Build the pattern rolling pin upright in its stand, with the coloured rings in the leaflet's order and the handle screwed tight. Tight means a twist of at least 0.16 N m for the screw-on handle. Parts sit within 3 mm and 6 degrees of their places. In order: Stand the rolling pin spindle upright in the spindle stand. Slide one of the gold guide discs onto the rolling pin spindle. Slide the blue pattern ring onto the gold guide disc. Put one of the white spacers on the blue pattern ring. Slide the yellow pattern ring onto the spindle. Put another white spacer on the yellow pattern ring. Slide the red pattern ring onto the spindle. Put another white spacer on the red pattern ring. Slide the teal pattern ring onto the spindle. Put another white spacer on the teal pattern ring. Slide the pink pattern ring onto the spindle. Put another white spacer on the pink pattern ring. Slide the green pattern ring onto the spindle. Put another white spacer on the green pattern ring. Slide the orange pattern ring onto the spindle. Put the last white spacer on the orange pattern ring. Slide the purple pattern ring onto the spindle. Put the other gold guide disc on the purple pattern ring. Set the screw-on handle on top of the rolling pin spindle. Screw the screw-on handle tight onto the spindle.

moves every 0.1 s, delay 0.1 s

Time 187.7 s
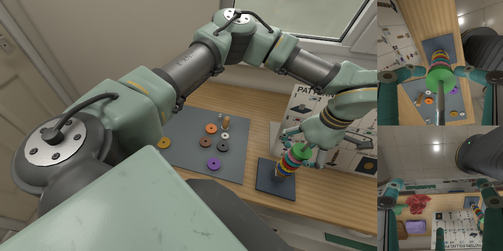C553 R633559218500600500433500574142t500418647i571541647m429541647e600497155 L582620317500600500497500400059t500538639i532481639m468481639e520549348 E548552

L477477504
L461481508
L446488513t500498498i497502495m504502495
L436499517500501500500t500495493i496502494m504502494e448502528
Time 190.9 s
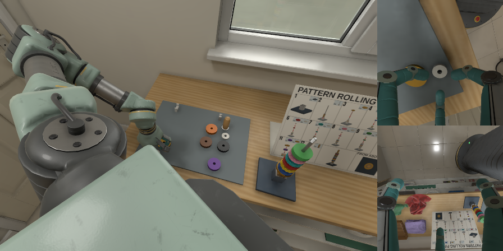C553 R634559218500600500433500574142t500418647i571541647m429541647e601497155 L464664343500600500477500403043t500530633i526485632m475486632e411559347 E548552

hold
L501499499
hold
hold
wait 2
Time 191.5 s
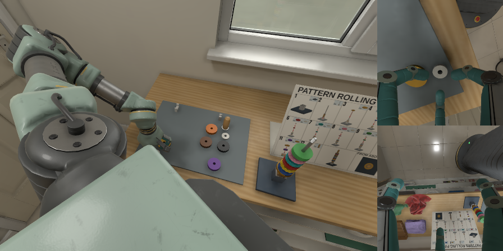C553 R634559218500600500433500574142t500418647i571541647m429541647e601497155 L464664343500600500477501403043t500530633i526485632m475486632e411559347 E548552

L499507499499500501500
L499515499t500499500
L499520499t500496499i497502499m503502499
L500519499t500496500i497502500m503501500
L499516499t500498499i498501499m502501499
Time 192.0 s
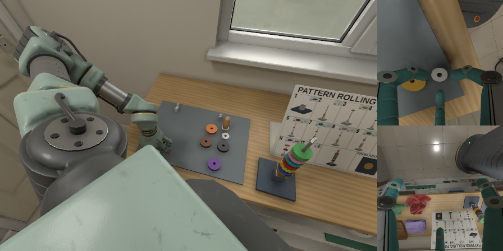C553 R634559218500600500433500574142t500418647i571541647m429541647e601497155 L464669343499600499477499403040t500527632i525486632m476486632e415561349 E548552

L500511499t500497499i496502498m504502498
L499506499t500501500i499501500m501501500
Lt500499499i497502499m503502499
Lt500502501i502499502m499499502
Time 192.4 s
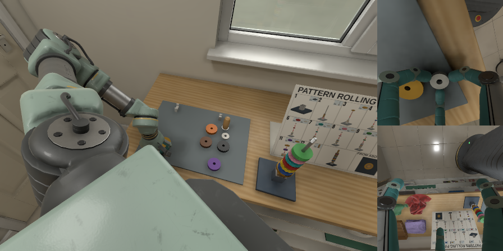C553 R634559218500600500433500574142t500418647i571541647m429541647e601497155 L464673343499600499477499403034t500526632i522487631m479488631e417563350 E548552

Lt500497501i498501501m502501501
L500499500t500496501i497502501m503502501
Lt500495500
Lt500496500i499501500m504502500
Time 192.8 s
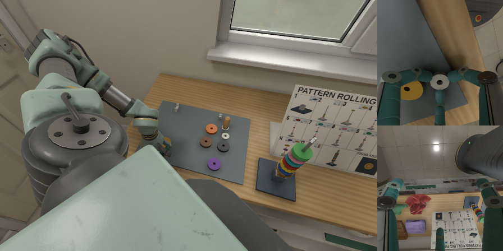C553 R634559218500600500433500574142t500418647i571541647m429541647e601497155 L464673343499600499477499403030t500523633i520489633m481489633e417563350 E548552

Lt500499499i498501499m502501499
Lt500498498i495502497m505503497
Lt500497497i493504496m506503496
Lt500497498i495503497m504502497
Lt500498499
hold
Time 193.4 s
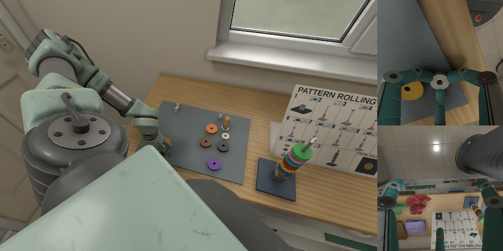C553 R634559218500600500433500574142t500418647i571541647m429541647e601497155 L464673343499600499477499403028t500522632i520489632m481490632e417563350 E548552

hold
L499493499
L500486499
L505474499
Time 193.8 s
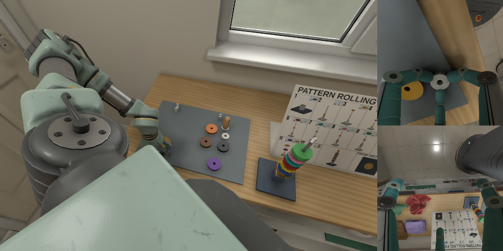C553 R634559218500600500433500574142t500418647i571541647m429541647e601497155 L464673343499600499477499403028t500522632i520489632m481490632e416562350 E548552

L512465499
L526460499
L541459499
L551460499
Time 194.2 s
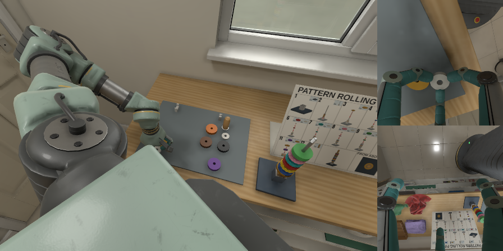C553 R634559218500600500433500574142t500418647i571541647m429541647e601497155 L467663343500600500477500403028t500522632i520489632m481490632e414560349 E548552

L556460498t500497499m505502498
L557460498t500497498i495502497
L558460497
L557459495
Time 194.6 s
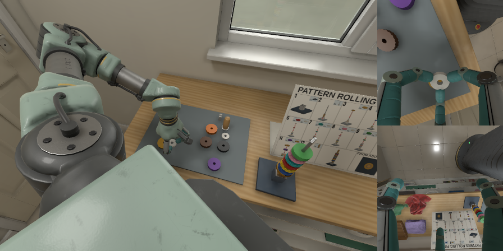C553 R634559218500600500433500574142t500418647i571541647m429541647e601497155 L487649343499600500477499403028t500522632i520489632m482490632e427560356 E548552

L557459493
L557459492e558488519
L557460491e558484517
L556460489e561482513
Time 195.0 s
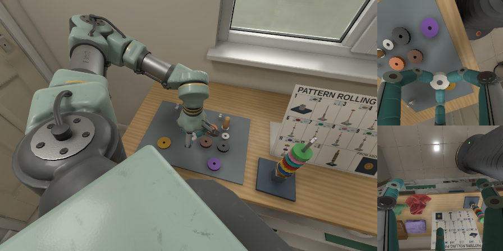C553 R634559218500600500433500574142t500418647i571541647m429541647e601497155 L506636341499600500477499403028t500522632i519489632m481489632e445556363 E548552

L556459487
L555459485500500499500
L555459483
L553460481
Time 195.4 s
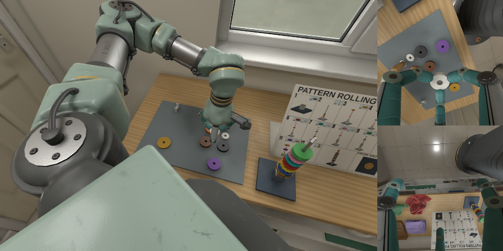C553 R634559218500600500433500574142t500418647i571541647m429541647e601497155 L525623337499600500477500403028t500522632i519489631m481489632e464550366 E548552

L553460479
L554461478
L555463477
L556466477
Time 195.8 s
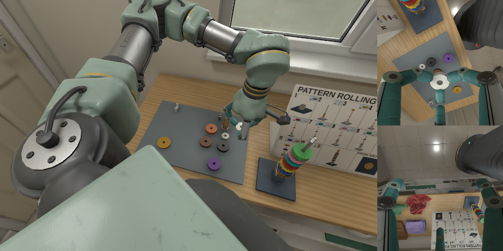C553 R634559218500600500433500574142t500418647i571541647m429541647e601497155 L541611332500600500477500403028t500522632i519489631m481489632e479545364 E548552

L556470478
L555475480
L553481482
L551487484
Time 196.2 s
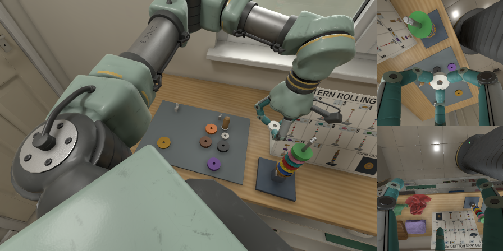C553 R633559218500600500433500574142t500418647i571541647m429541647e600497155 L562600324500600500477499403028t500522632i519489631m481489632e502537357 E548552

L548491486
L539495490
L527497493501500499500
L514499497
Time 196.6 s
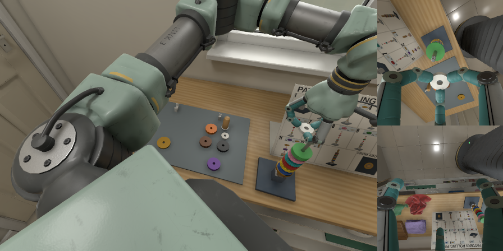C553 R633559218500600500433500574142t500418647i571541647m429541647e600497155 L577598320499600500477499403028t500522632i519489631m481489632e515535350 E548552

hold
L500499500
hold
hold
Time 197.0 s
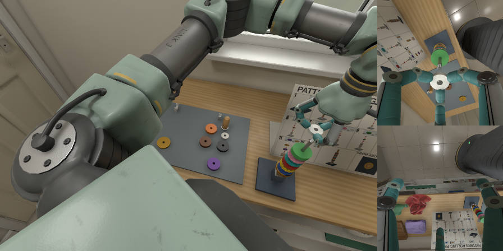C553 R633559218500600500433500574142t500418647i571541647m429541647e600497155 L580598319500600500477500403028t500522632i519489631m481489632e516535349 E548552

hold
hold
hold
L497499500
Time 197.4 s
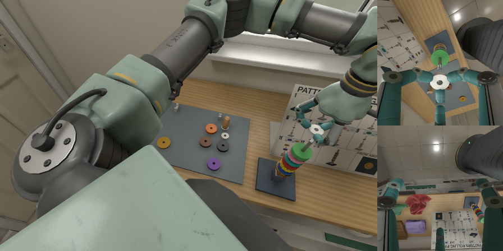C553 R633559218500600500433500574142t500418647i571541647m429541647e600497155 L580598319500600500477500403028t500522632i519489631m481489632e516535349 E548552

Lt500498499i496503498m506502497
hold
hold
hold
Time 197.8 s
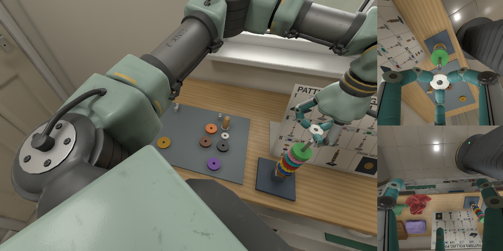C553 R633559218500600500433500574142t500418647i571541647m429541647e600497155 L580598319500600500477500403028t500522632i520489632m482489632e516535349 E548552

L501501497
L504505495
L506510494
L504514495
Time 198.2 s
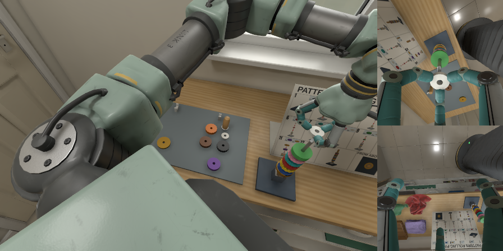C553 R633559218500600500433500574142t500418647i571541647m429541647e600497155 L581599318500600500477500403028t500523632i520489632m482489632e517536348 E548552

L502516497
L500517499
L499518500
L498521500
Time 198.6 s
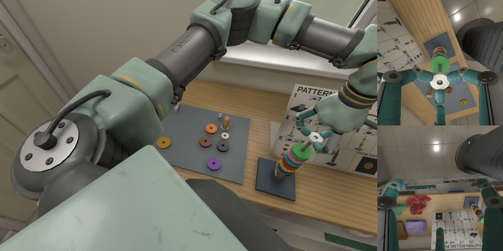C553 R633559218500600500433500574142t500418647i571541647m429541647e600497155 L582605317500600500477500403028t500523632i520489632m482489632e519540348 E548552

L498527500
L498532500
L498530500
L498523500i496502498m503502498
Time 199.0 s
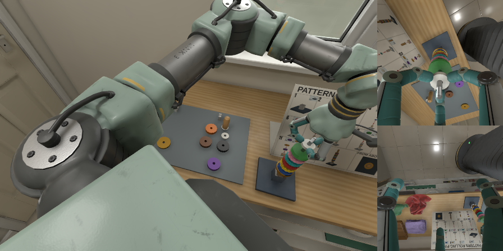C553 R633559218500600500433500574142t500418647i571541647m429541647e600497155 L582615317500600500477500403028t500523632i520489632m482489632e519546348 E548552

L498513500t500499500i499501500m501501500
Lt500501500i501500500m499500500
Lt500502500i502499500m498499500
Lt500504500i503498500m497498500
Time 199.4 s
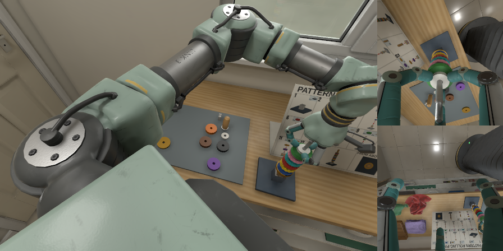C553 R633559218500600500433500574142t500418647i571541647m429541647e600497155 L582619317500600500477500403031t500524632i521489632m481489632e519549348 E548552

hold
Lt500502500i501499500m498498500
Li500499500m498499500
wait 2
L497493501t500504500i503498500m496498500
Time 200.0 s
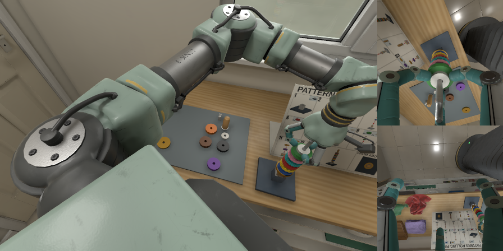C553 R633559218500600500433500574142t500418647i571541647m429541647e600497155 L582619317500600500477500403037t500527632i523487632m477487632e519549348 E548552

L495487504t500508505i511494509m489494509
L487483512t500511509e488493508
L478483521e479494514
L466488532
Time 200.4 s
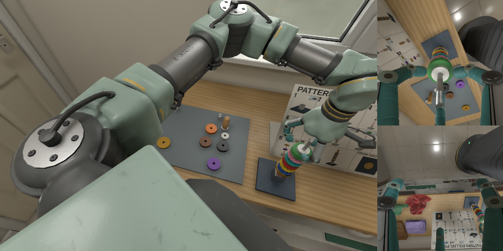C553 R633559218500600500433500574142t500418647i571541647m429541647e600497155 L579615320500600501477501403060t500538640i533481641m467481641e516546351 E548552

L459492539500498500500t500502501
L456499542500492500500t500503502
L457505541500485500500t500500499
L460511538500480500500t500500499
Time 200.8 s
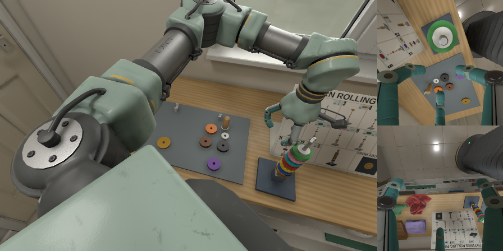C553 R633559218500600500433500574142t500418647i571541647m429541647e600497155 L566614333501600500484501401062t500540642i534481641m466481641e501546358 E548552

L462516537500477501500t500499499
L463520536499476501500
L463523535499476500500
L464525534500477500500
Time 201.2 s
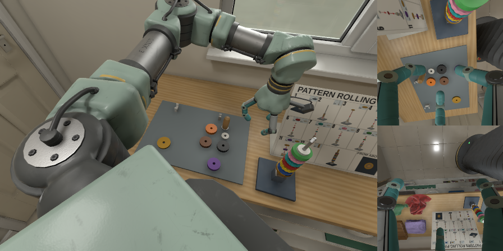C553 R633559218500600500433500574142t500418647i571541647m429541647e600497155 L554620345500600500511500401062t500539641i534481641m466481641e486550363 E548552

L466526532500477500500
L468528530500477500500
L470529528500477500500
L471530527501477500500
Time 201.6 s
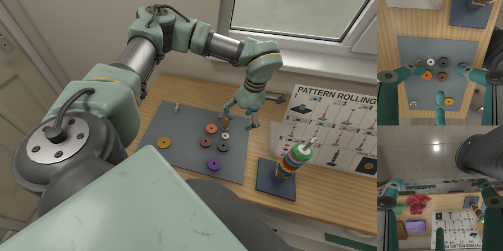C553 R633559218500600500433500574142t500418647i571541647m429541647e601497155 L544629355500600499537499407062t500539641i534481641m466481641e475556365 E548552

L472532527501476500500
L472534527500476500500
L473536526500476500500
L473537525500477500500
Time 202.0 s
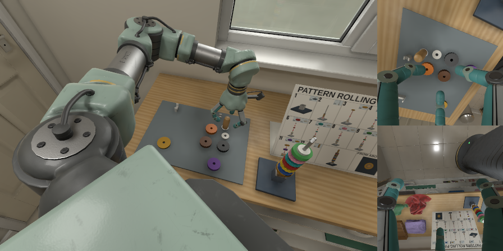C553 R633559218500600500433500574142t500418647i571541647m429541647e601497155 L535641364500600499560500420062t500539641i534481641m466481641e467563365 E548552

L475537523500477500500
L479534519500478500500
L483530515501481500500
L486530512501486500500
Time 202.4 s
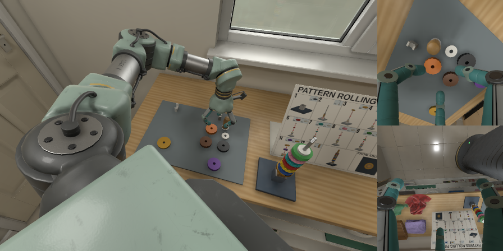C553 R634559218500600500433500574142t500418647i571541647m429541647e601497155 L528653371500600499579500438062t500539641i534481641m466481641e462569364 E548552

L488530510
L491527508
L495522504
L497513502
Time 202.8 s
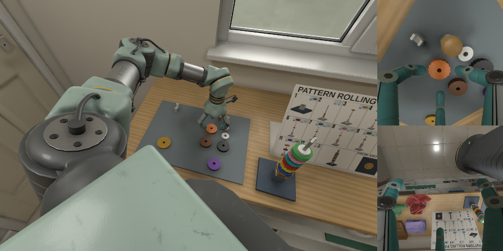C553 R634559218500600500433500574142t500418647i571541647m429541647e601497155 L525661374500600500583500444062t500539641i534481641m466481641e461573363 E548552

L499506500
hold
hold
hold
hold
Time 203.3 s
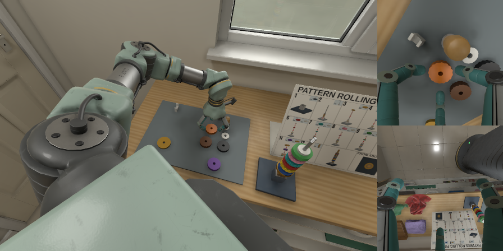C553 R634559218500600500433500574142t500418647i571541647m429541647e601497155 L525664375500600500582500443062t500539641i534481641m466481641e462575362 E548552

hold
L500498499
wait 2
L499505498
L499511498
L499516498
L499515499500500499500t500498498i497501496m503501496
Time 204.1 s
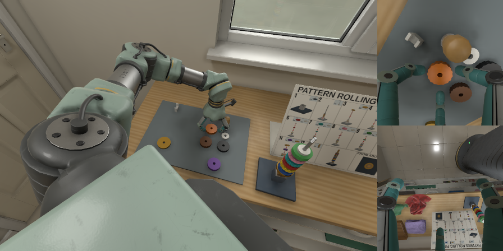C553 R634559218500600500433500574142t500418647i571541647m429541647e601497155 L525666374500600500582500443062t500539641i534481641m466481641e462576362 E548552

L499512498t500497499i498501500m502501500
L499509499t500495499i495503499m505503499
L499506499t500498497i498501496m502501496
L499504499t500498497i500500499m500500499
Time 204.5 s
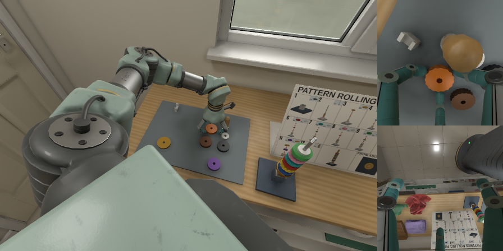C553 R634559218500600500433500574142t500418647i571541647m429541647e601497155 L525671374500600500582499443053t500535639i530483639m471483639e463579361 E548552

Lt500500501i498501499m502501499
Lt500496501i493504498m507504498
L499500500t500495499i492505497m508505497
Lt500495497i493504496m507504496
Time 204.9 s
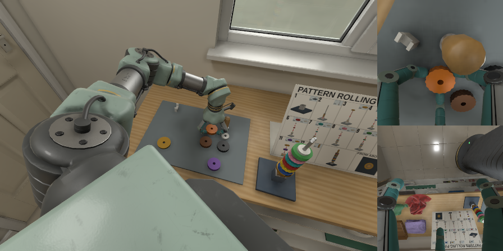C553 R634559218500600500433500574142t500418647i571541647m429541647e601497155 L525671374501600500582499443049t500534639i528484637m472484637e463579362 E548552

Lt500495497
hold
hold
L499499499
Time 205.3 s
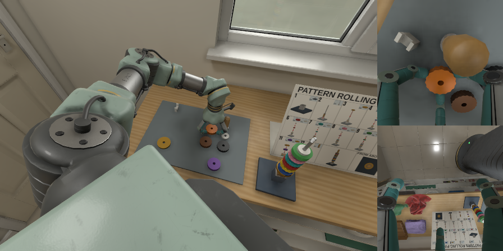C553 R634559218500600500433500574142t500418647i571541647m429541647e601497155 L525672374501600500582499443049t500534637i528485636m472485636e463580361 E548552

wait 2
L499492499
L500484499
L503472496500499500500
L507462491500498500500
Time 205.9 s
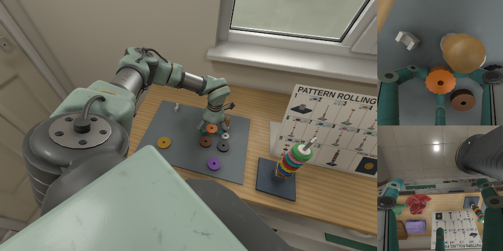C553 R634559218500600500433500574142t500418647i571541647m429541647e601497155 L525669374501600500582499443049t500533637i528484636m472485636e462577362 E548552

L515453482500495500500
L522447473500493500500
L528445467500492501500
L530444464500492501500
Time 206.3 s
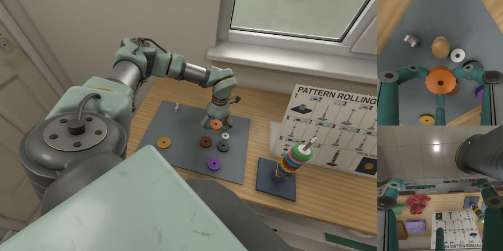C553 R634559218500600500433500574142t500418647i571541647m429541647e601497155 L530654368501600500586499448049t500533637i528484636m472485636e464570364 E548552

L531444463500491501500
L531444463500491500500
L531444463500491500500
L531445463500491500500
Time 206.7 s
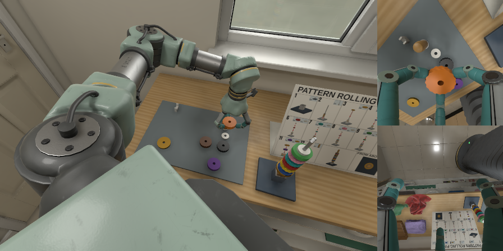C553 R634559218500600500433500574142t500418647i571541647m429541647e601497155 L540636357500600500590500457049t500533637i528484636m472485636e473563365 E548552

L531445463500491501500
L532445462499491500500
L532445462499491500500
L532447461499491500500
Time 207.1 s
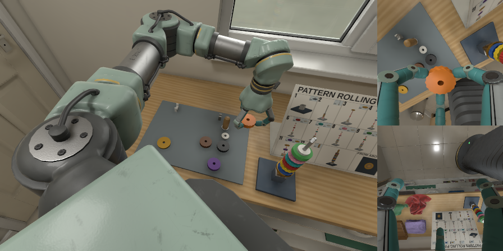C553 R633559218500600500433500574142t500418647i571541647m429541647e601497155 L550621346500600501594500465049t500533637i528484636m472485636e482557364 E548552

L534450459500490500500
L535454457500490501500
L536461457500492500500
L536469457
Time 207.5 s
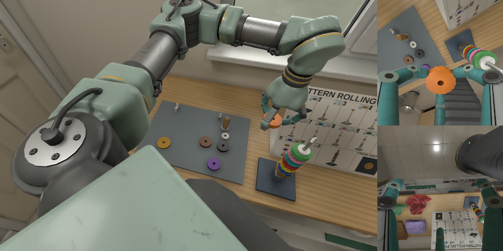C553 R633559218500600500433500574142t500418647i571541647m429541647e600497155 L561604333500600500597500476049t500533637i528484636m472485636e497548360 E548552

L535478458e547490475
L533484460e545495474
L527491467
L519495476
